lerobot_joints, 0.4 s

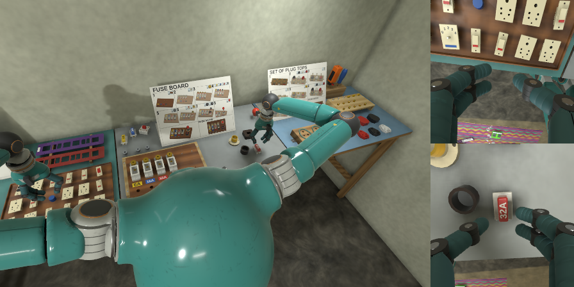R joints 52 94 -54 109 -87 77 -60, 379 -436 83, 0 -1 -100, -1 -100 1, 31, tips 0 -25 145, 12 24 146, -12 24 146. L joints 73 115 -70 125 -74 77 -58, 298 436 173, 1 0 -100, 9 -100 0, 25, tips 0 22 145, 12 -21 146, -12 -21 146. Torso joints 486. Base. Camera -252 89 856, 63 -28 -72, -35 -93 6
{"right_j1.pos": 51.9, "right_j2.pos": 94.3, "right_j3.pos": -53.7, "right_j4.pos": 108.9, "right_j5.pos": -86.7, "right_j6.pos": 77.1, "right_j7.pos": -60.5, "right_grip.pos": 25, "right_thumb_x.pos": 0.0, "right_thumb_y.pos": -24.9, "right_thumb_z.pos": 145.1, "right_index_x.pos": 11.5, "right_index_y.pos": 23.7, "right_index_z.pos": 146.4, "right_middle_x.pos": -11.5, "right_middle_y.pos": 23.7, "right_middle_z.pos": 146.4, "left_j1.pos": 73.4, "left_j2.pos": 115.4, "left_j3.pos": -69.6, "left_j4.pos": 124.6, "left_j5.pos": -73.9, "left_j6.pos": 77.4, "left_j7.pos": -58.2, "left_grip.pos": 20, "left_thumb_x.pos": 0.0, "left_thumb_y.pos": 21.6, "left_thumb_z.pos": 145.2, "left_index_x.pos": 11.5, "left_index_y.pos": -20.6, "left_index_z.pos": 146.4, "left_middle_x.pos": -11.5, "left_middle_y.pos": -20.5, "left_middle_z.pos": 146.4, "t1.pos": 485.5, "forward.pos": 0.0, "left.pos": 0.0, "turn_left.pos": 0.0}

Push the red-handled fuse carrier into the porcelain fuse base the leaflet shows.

{"right_j1.pos": 50.4, "right_j2.pos": 93.4, "right_j3.pos": -54.5, "right_j4.pos": 108.6, "right_j5.pos": -88.3, "right_j6.pos": 75.2, "right_j7.pos": -59.8, "right_grip.pos": 25, "right_thumb_x.pos": 0.0, "right_thumb_y.pos": -25.0, "right_thumb_z.pos": 145.2, "right_index_x.pos": 11.5, "right_index_y.pos": 23.4, "right_index_z.pos": 146.5, "right_middle_x.pos": -11.5, "right_middle_y.pos": 23.8, "right_middle_z.pos": 146.4, "left_j1.pos": 73.4, "left_j2.pos": 115.4, "left_j3.pos": -69.6, "left_j4.pos": 124.7, "left_j5.pos": -73.9, "left_j6.pos": 77.4, "left_j7.pos": -58.2, "left_grip.pos": 20, "left_thumb_x.pos": 0.0, "left_thumb_y.pos": 21.8, "left_thumb_z.pos": 145.3, "left_index_x.pos": 11.5, "left_index_y.pos": -20.3, "left_index_z.pos": 146.3, "left_middle_x.pos": -11.5, "left_middle_y.pos": -20.2, "left_middle_z.pos": 146.3, "t1.pos": 485.5, "forward.pos": 0.1, "left.pos": -0.1, "turn_left.pos": 0.0}
